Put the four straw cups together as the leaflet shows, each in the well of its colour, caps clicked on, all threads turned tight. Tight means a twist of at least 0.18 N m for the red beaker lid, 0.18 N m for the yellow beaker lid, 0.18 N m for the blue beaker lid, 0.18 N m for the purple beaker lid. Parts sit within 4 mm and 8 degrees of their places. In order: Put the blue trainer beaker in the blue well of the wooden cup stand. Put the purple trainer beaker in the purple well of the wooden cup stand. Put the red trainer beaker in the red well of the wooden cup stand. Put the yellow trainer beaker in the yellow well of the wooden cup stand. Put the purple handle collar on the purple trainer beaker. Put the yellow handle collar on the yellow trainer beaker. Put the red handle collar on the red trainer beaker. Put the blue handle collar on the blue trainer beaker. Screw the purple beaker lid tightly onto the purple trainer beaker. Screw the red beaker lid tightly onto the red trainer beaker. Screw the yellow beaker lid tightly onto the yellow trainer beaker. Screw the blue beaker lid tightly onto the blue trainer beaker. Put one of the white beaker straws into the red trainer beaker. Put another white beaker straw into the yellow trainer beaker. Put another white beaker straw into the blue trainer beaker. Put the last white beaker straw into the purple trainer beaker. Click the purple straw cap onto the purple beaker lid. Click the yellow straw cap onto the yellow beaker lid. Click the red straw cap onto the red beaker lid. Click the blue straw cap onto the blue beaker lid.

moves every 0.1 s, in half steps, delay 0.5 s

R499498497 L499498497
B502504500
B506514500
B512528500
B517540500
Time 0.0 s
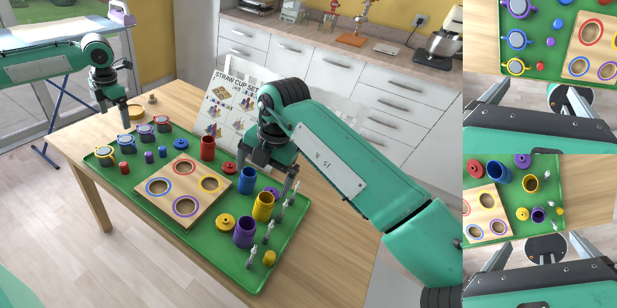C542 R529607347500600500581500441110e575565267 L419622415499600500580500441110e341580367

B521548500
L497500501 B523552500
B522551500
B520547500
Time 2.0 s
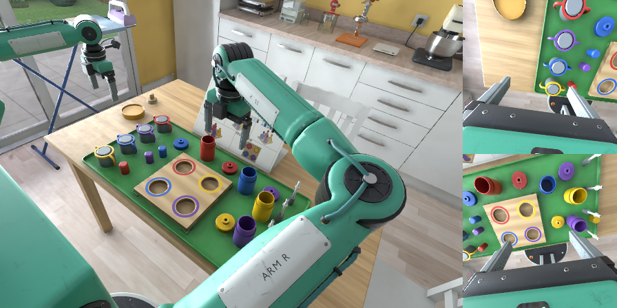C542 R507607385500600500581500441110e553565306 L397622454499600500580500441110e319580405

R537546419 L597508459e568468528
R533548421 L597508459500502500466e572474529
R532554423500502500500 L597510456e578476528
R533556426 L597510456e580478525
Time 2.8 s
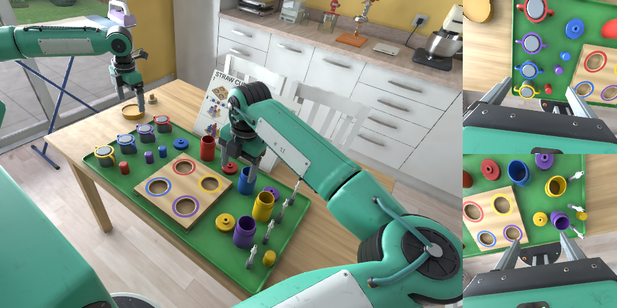C542 R519622360500600500580500440076e569574282 L429625441499600500580501440083e340571414

R517546456 L594514460e593494509
R510536471 L594516460e598496505
R504518486 L593514461e598500501
R501504496 L594516460e599504496
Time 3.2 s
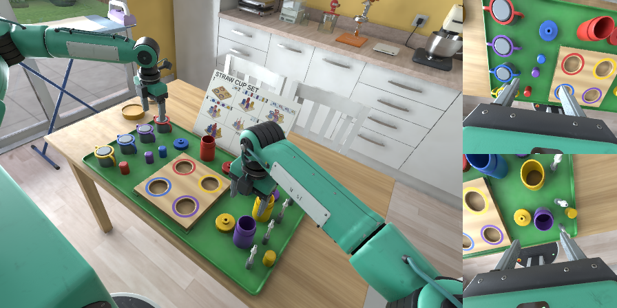C542 R526636345500600500579500439076e574582266 L450628433499600500580501440076e359567419

L594516460e598506491
L594518460e600510487
L594518460e600514483
L592520460501502498500e599516477
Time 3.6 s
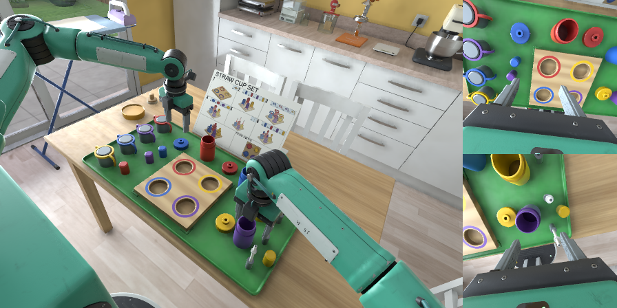C542 R529644338500600500579500438076e576587258 L475632423499600500579501439076e380566420

L592522460e598520472
L590524462e596524468
L593526461e597530464
L590530462e595534458
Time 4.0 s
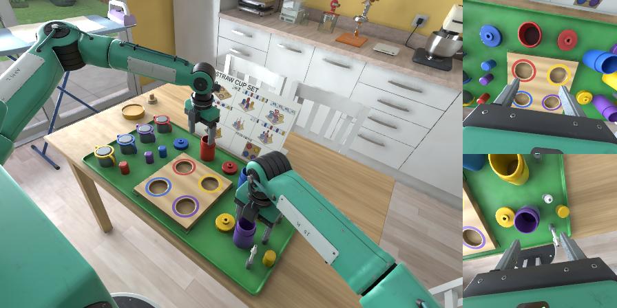C542 R529644338500600500579500438076e576587258 L493636416499600500579500439076e401567417

L581532465e587538457
L570534470501502498500e574540458
L549534480e556536467
L529532488e536530478
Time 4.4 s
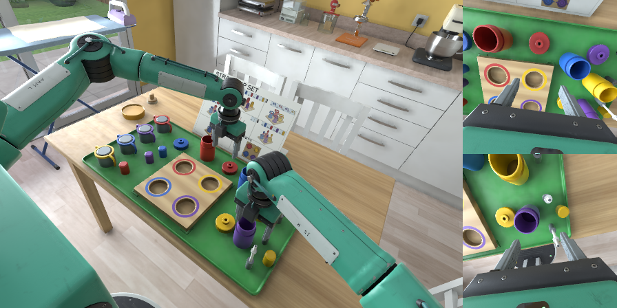C542 R529644338500600500579500438076e576586258 L515642407499600500579500439076e423572410

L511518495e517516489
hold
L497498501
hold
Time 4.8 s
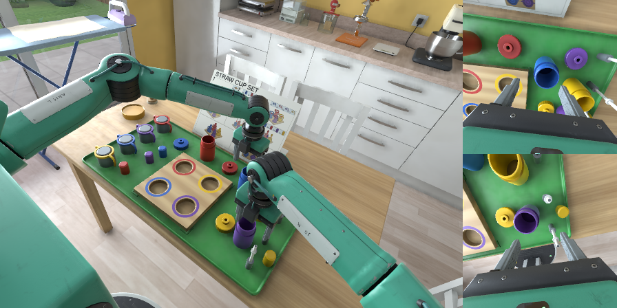C542 R530644338500600500579500438076e576587258 L532650400499600500578501438076e439579401

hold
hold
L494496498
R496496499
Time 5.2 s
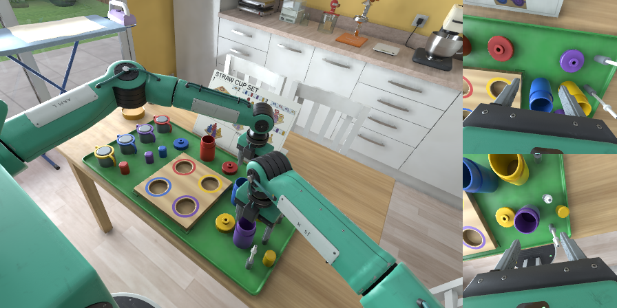C542 R529644338500600500579500438076e576587258 L533652400500600500578500438076e441581400

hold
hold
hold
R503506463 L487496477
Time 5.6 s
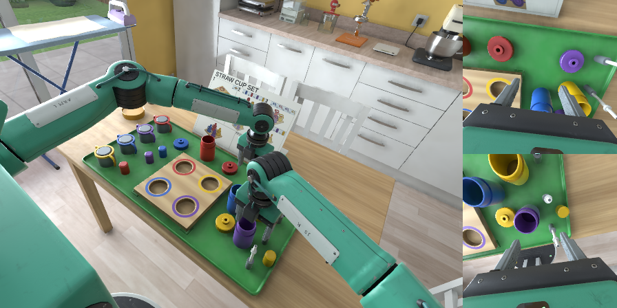C542 R529644338500600500579500438076e576587258 L532652400500600500578500438076e440581400

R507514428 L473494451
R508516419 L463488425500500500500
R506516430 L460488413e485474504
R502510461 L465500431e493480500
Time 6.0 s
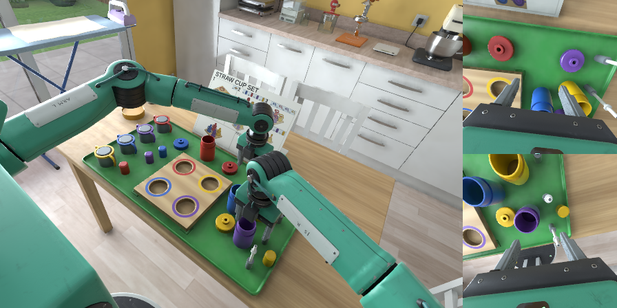C542 R529644338500600500579500438076e576586258 L532652399500600500578500438076e440581400

R498502489 L477508456
L487508479
L494502494
R498498499
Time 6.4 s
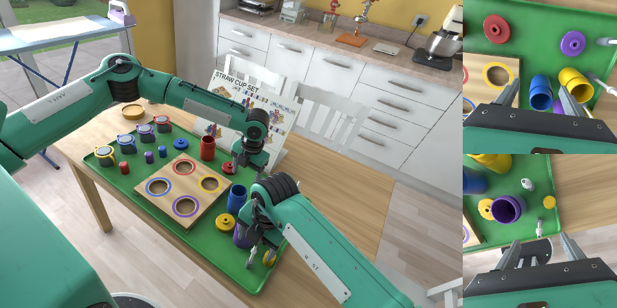C542 R532648321500600501578501438076e576590241 L525650383500600501578500438076e436575402

hold
L498502499
L498518499
L498532499
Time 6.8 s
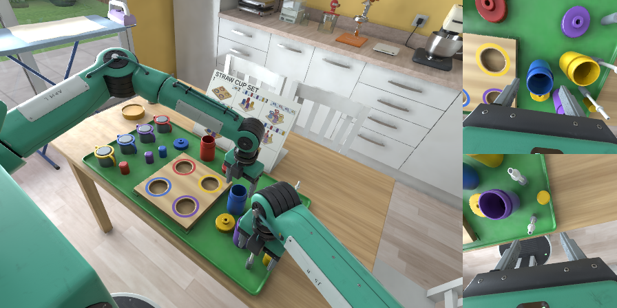C542 R532648321500600500579500438076e576591240 L523652379500600500579500438076e435574402

L498530499
L498516499
L496504499
L496500499
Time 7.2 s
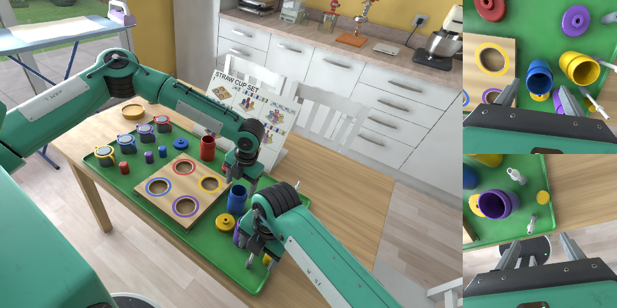C542 R532648321500600500579500438076e576591240 L523654379500600500578500438076e436575402

hold
L497498501500500500462
hold
hold
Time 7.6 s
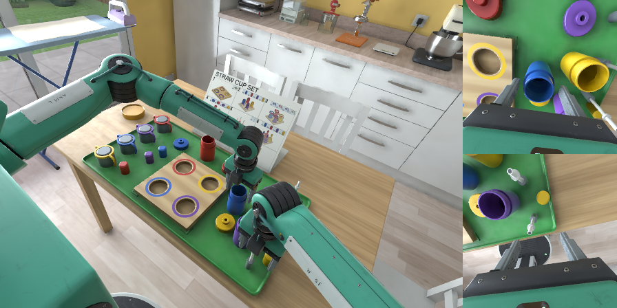C542 R532648321500600500579500438076e576591240 L523658378500600500578500438076e437578403

hold
L496494499
L490474501
L481452504e482472505
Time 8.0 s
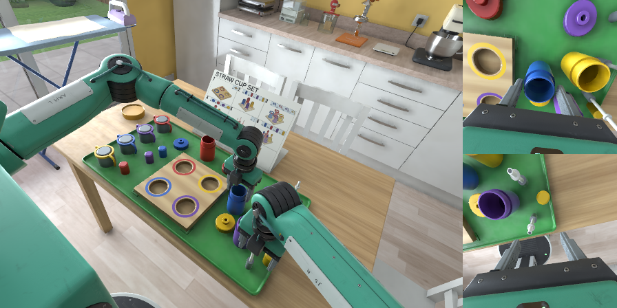C542 R532648321500600500579500438076e576591240 L523658379500600500578500438054e436578403

L454438508e457458517
L426436513e435456529
L407446517e418462536
L397462520e411470536
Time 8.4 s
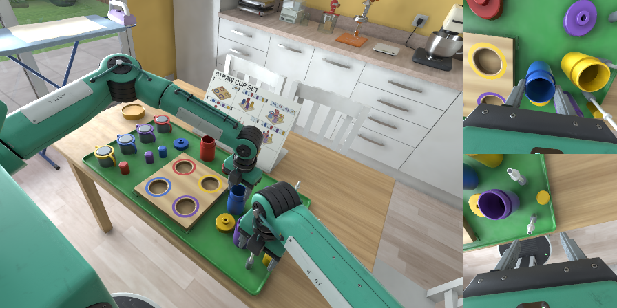C542 R532648321500600500579500438076e576591240 L522655379500600500578500438053e436577403

L395478521e409480535
L393488520e407486531
L393496520e405492528
L392502521e401500525
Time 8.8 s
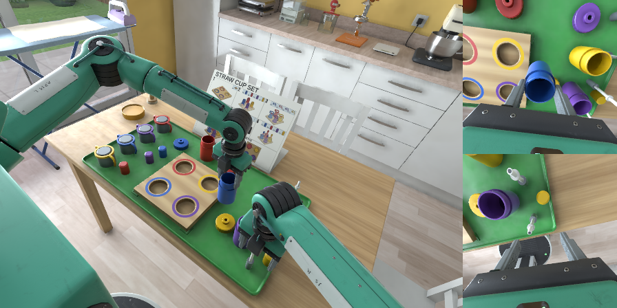C542 R532648321500600500579500438076e576591240 L505643382501600500578500438053e422567409

L392510521e401506523
L395516521e401512518
L403524519e409518514
L415530515e424522509
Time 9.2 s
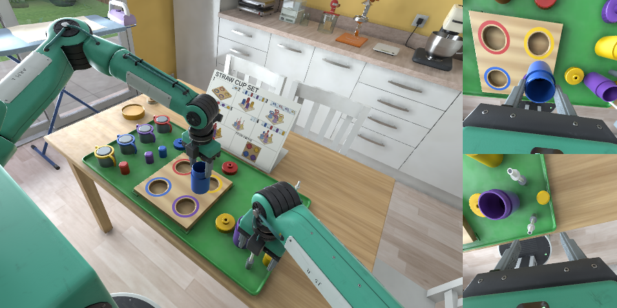C542 R532648321500600500579500438076e576591240 L485641386501600500578500438053e400563416

L438534509e450524507
L463534504e475518505
L484520502e491512503
L494504501e499506502
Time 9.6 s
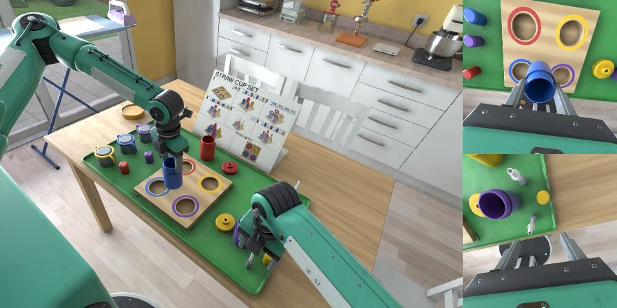C542 R532648321500600500579500438076e576591239 L463645390500600500578500438053e378565420

L498498499
hold
hold
hold
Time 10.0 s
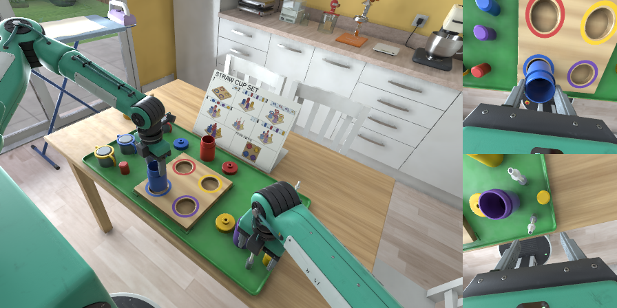C542 R532648321500600500579500438076e576591240 L454651392500600500578500438053e370569421

hold
hold
hold
L500502500
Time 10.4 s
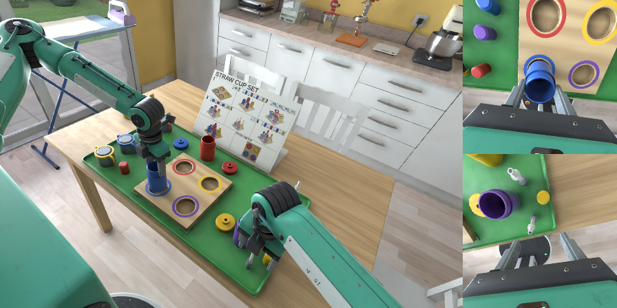C542 R532648321500600500579500438076e576591240 L454651392500600500578500438053e370569421

L500506500
L498514499
L498524499
L498524499
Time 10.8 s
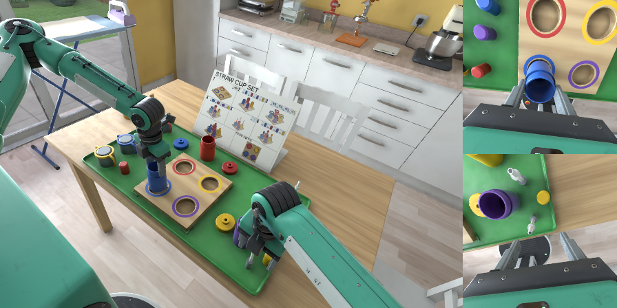C542 R532648321500600500579500438076e576591240 L454651392500600500578500438053e370569421

L498516499
L498508499
hold
hold
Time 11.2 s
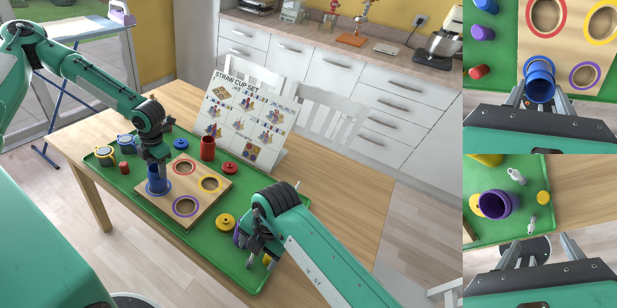C542 R532648321500600500579500438076e576591240 L454656392500600500578500438053e371571421

L498500499500500500523
hold
hold
hold
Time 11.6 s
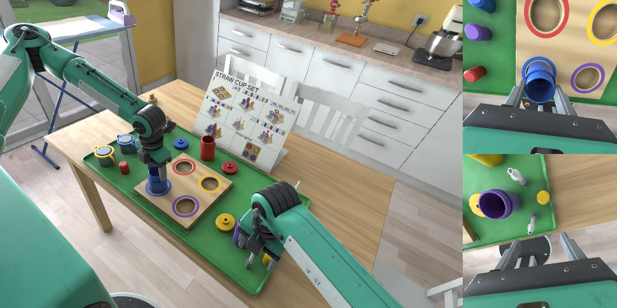C542 R532648321500600500579500438076e576591240 L454657392500600500578500438053e371572422

R497494508 L498484499
R495486526 L498460499
R491482549 L512448518e498476492
R487488570e502482580 L539452550e516480494
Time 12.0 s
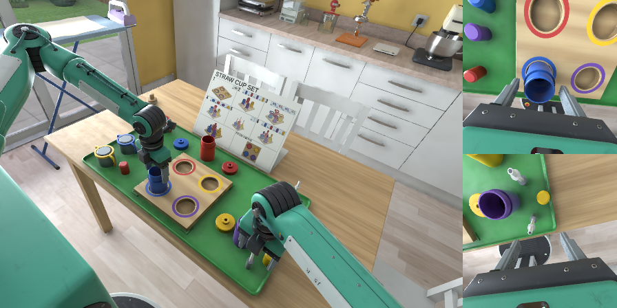C542 R532648321500600500579500438076e576591240 L454657392500600500578500438076e372572422

R488500583 L559466573e534492499
R488512586 L566480581500498500500
R489520570 L570490583
R492524540 L568498582
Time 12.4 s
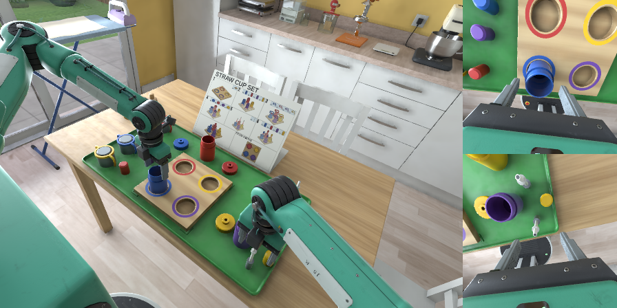C542 R530645329500600500579500438076e576589246 L457649395500600500578500438076e371569421

R495520518 L570500583e565516500
R498510503 L570504583e569520498
R498502499 L566510581e570526496
L561518574e569530493
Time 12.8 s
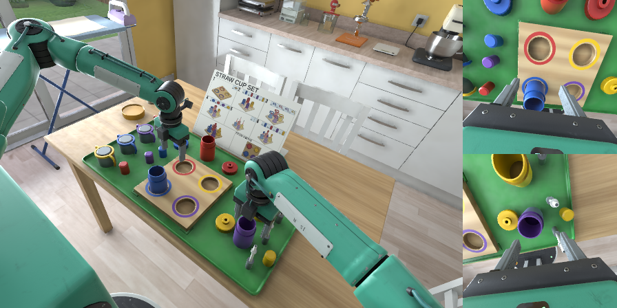C542 R528648345499600499578500438076e575588265 L470646411499600499579500439076e380569421

L551520561e560530492
L536524543e548528493
L519520525
L506510509
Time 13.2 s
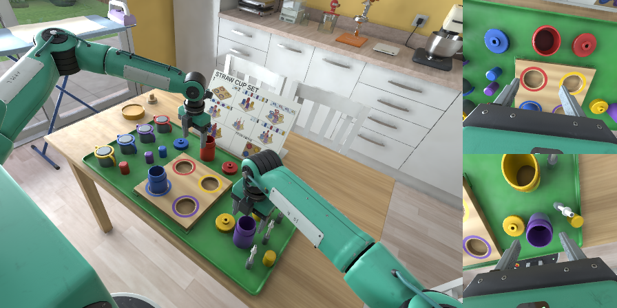C542 R528651347500600500578500438076e575589268 L486647432499600499579500439076e394573421

L499500502501498498500
hold
hold
R500518500
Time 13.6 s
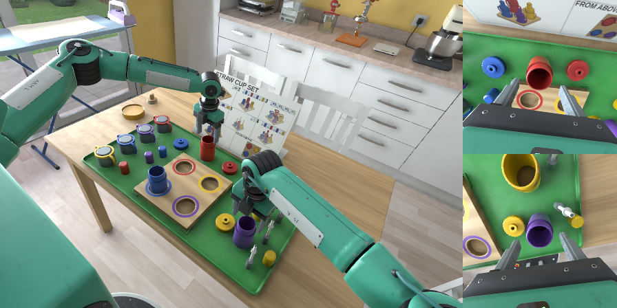C542 R528651348500600500579500438076e575589268 L493652440499600499579500439076e404578419

R499538502
R499532502
R498518499
hold
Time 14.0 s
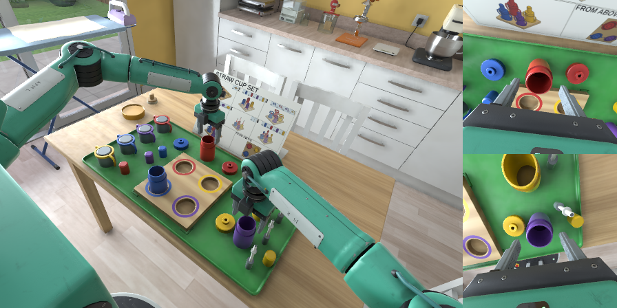C542 R528651347500600500579500438076e575589267 L493652440500600500579500439076e404579419

hold
R498498499500500500462
hold
hold
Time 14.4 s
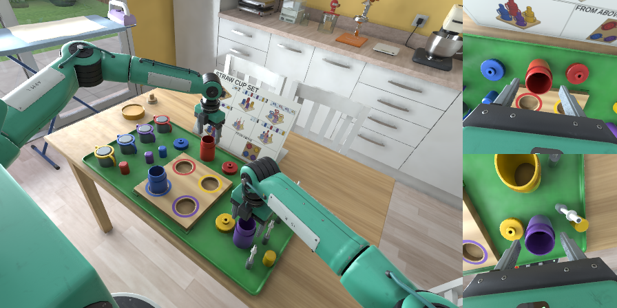C542 R528658348500600500579500438076e575592268 L493652440500600500579500439076e404579419

hold
R498496499
R498476499
R497450501
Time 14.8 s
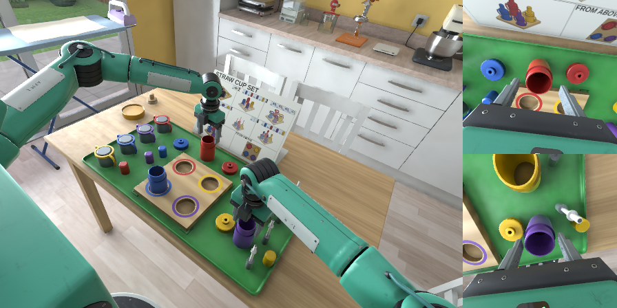C542 R528658348499600500579500438053e575592268 L493652440500600500580500439076e404579420

R492426502e495462504
R483412508
R458422520
R434444533 L498498499
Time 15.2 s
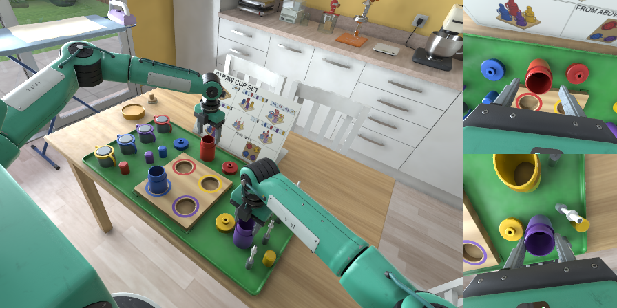C542 R528656348499600500579500438053e575592268 L493652440500600500580500439076e404579420

R419472542
R413492543e470486588
R412506542e464490589
R412516542e461498587
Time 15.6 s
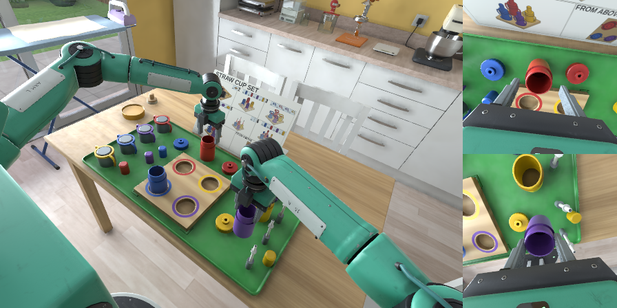C542 R524639350499600500579501438053e573583272 L493652440500600500580500439076e404579419

R415526541e458506585
R417530541
R425534537
R434536530
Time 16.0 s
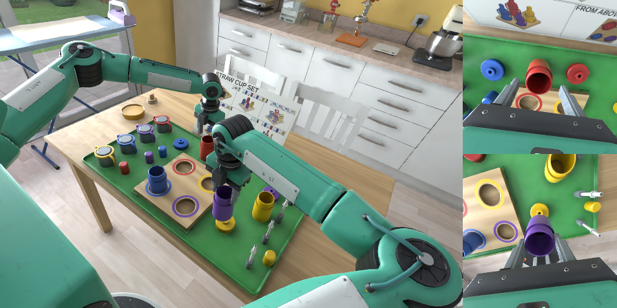C542 R503637361500600499579500438053e566579290 L493652440500600500579500439076e404579420

R452534521
R472532513
R488518504
hold
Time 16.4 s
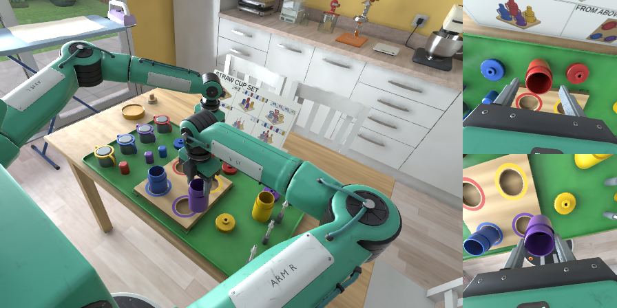C542 R485644370500600499579500438053e557581308 L493652440500600500580500439076e404579419

hold
hold
hold
hold
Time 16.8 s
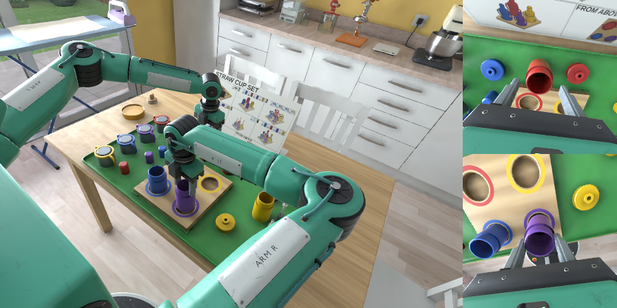C542 R480650372500600500578500438053e552585315 L493652440500600500579500439076e404579419

hold
R502498497
hold
R499498497
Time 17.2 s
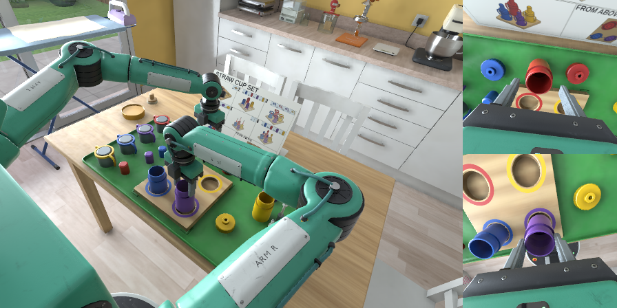C542 R480650372499600500579500438053e552585315 L493652440500600500580500439076e404579419

hold
hold
R500502500 L498516499
R499508502 L499534502
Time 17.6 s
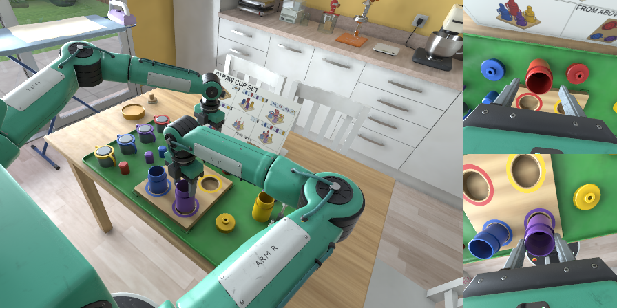C542 R480650372499600500579500438053e553585315 L493652440500600500580500439076e404579419

R499518502 L499530502
R498524499501500498500 L498516499
R501522496 L499504497
R501516496 L499500497
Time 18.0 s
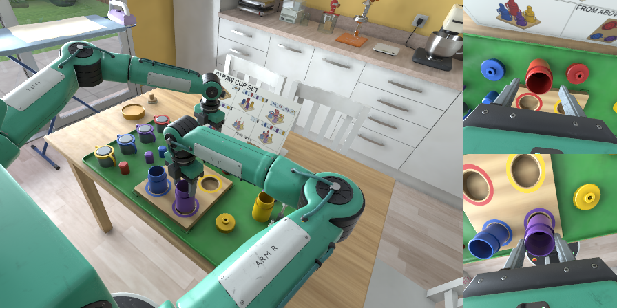C542 R480650372499600500579500438053e552585315 L493654440500600500579500439076e404580420

R499508497
hold
hold
R498500499500500500523 L499498497500500500462
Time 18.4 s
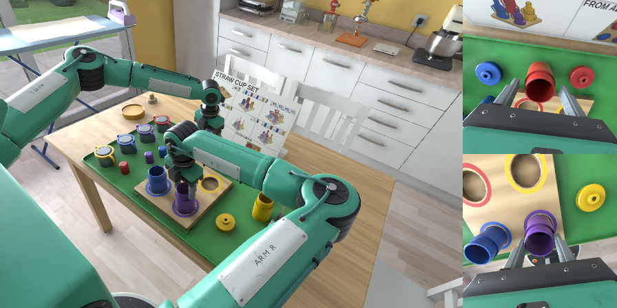C542 R480656372500600500579500438053e552587316 L493658441500600500579500439076e405582420

hold
hold
hold
hold
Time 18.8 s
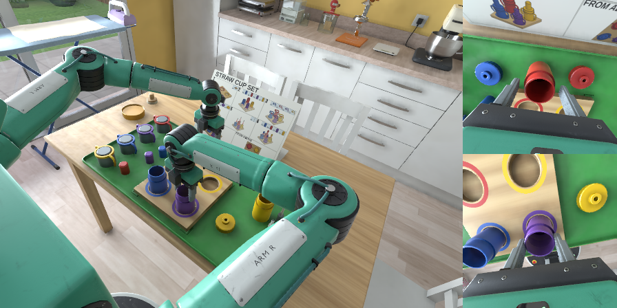C542 R480656372500600500579500438053e552588316 L493658441500600500579500439076e405582420

hold
R499484497 L494484494
R499462497500504500500 L489462488
R517444497500506500500 L472448469e470468502
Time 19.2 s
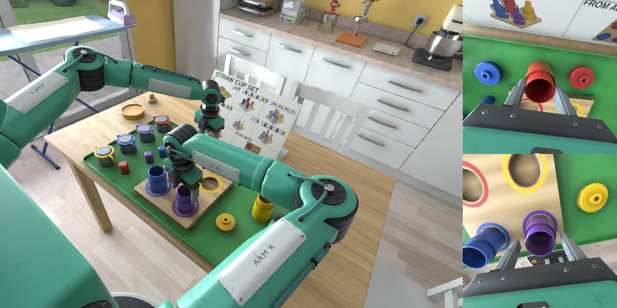C542 R480656372500600500579500438076e552588316 L493658441500600500579500439053e405582420

R545436497500508500500 L447450446e445458504
R572442497500510500500 L432466428e431468507
R590462498500510500500 L427488422e431480507
R602480498500508500500 L434504429e442488504
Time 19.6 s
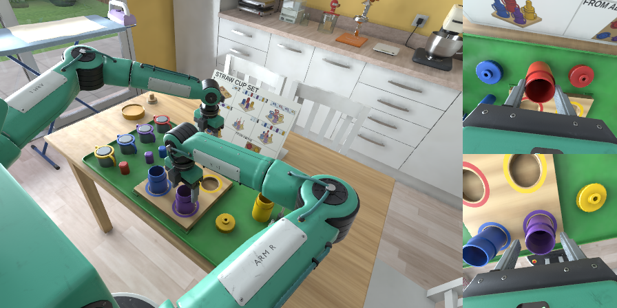C542 R480651372500600500577500437076e552586315 L492654439500600500580500439053e403580420

R603492497500508500500 L452516449
R603496497500510500500 L474516471
R603502497500510500500e525506452 L489508488
R603508497500510500500
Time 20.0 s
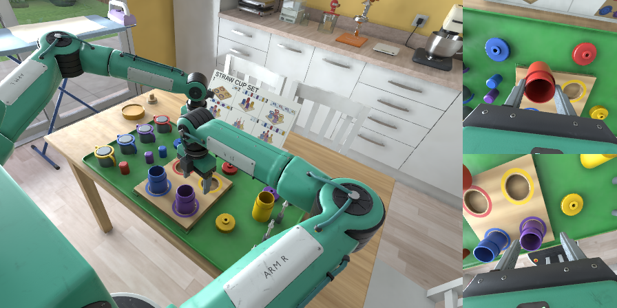C542 R494641372500600500573500432076e559581305 L479648426501600501579500439053e388572421

R599512496501510498500
R596520497499508497500
R584528496499508497500
R567532497501508498500
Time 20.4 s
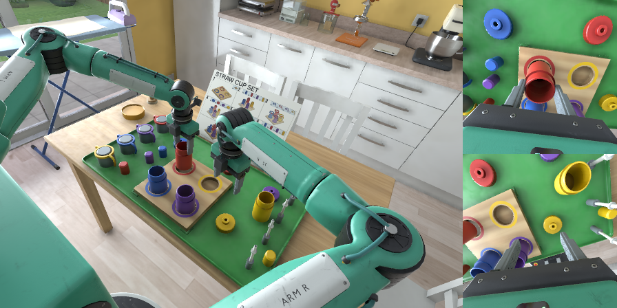C542 R518641372499600500568500427076e566582293 L472651419500600500580500439053e382572422

R543534497500506500500
R521526497
R507510500
hold
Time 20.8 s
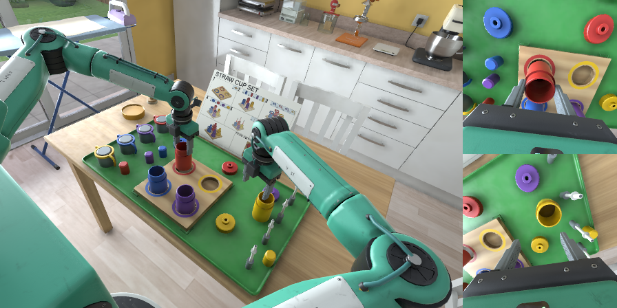C542 R539645372500600500563500423076e570586285 L472651419500600500580500439053e382572422

R497498498
hold
R498508499 L499500497
R496528499 L500504500
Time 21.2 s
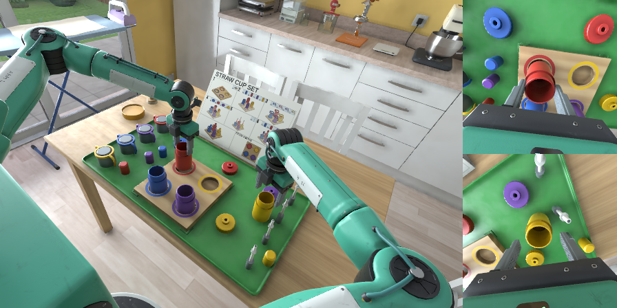C542 R545651372500600500561500421076e571589283 L472651419500600500580500439053e382572422

R494534501 L500512500
R497524501e498504506 L500522500
R498510499e498502506 L498524499
Re498504506 L498518499
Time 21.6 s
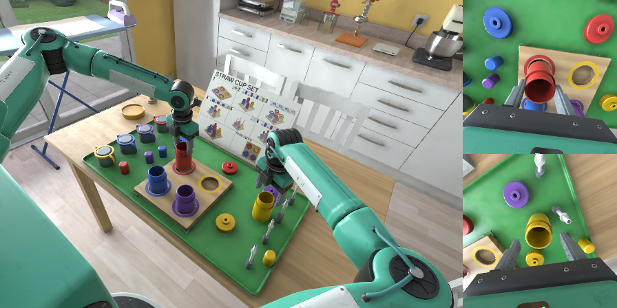C542 R545653372500600500561500421076e571590283 L472651419500600500579500439053e382573422

L499512497
hold
hold
R499500497500500500462 L498498499500500500523
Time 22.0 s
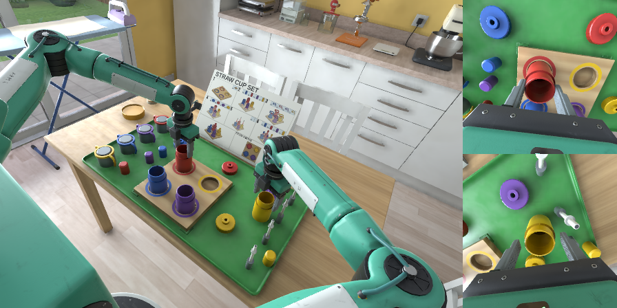C542 R544658372500600500561500421076e571592284 L473656419500600500579500439053e383574422

hold
R498498499
hold
R497494501 L498496499500502500500
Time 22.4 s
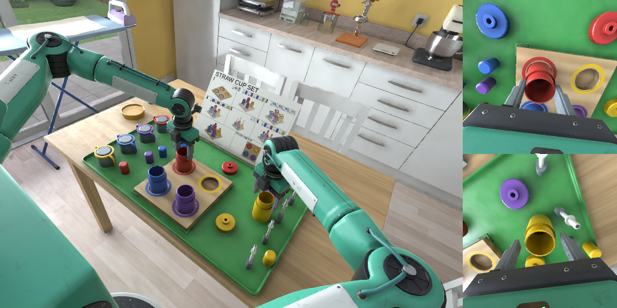C542 R544658372500600500561500421076e571592284 L473657419500600500579500439054e383575422

R486480507 L498478499500508500500
R467466517 L494456501501516498500
R440462532 L478444514501526498500e476480496
R420464545 L462444532500532500500
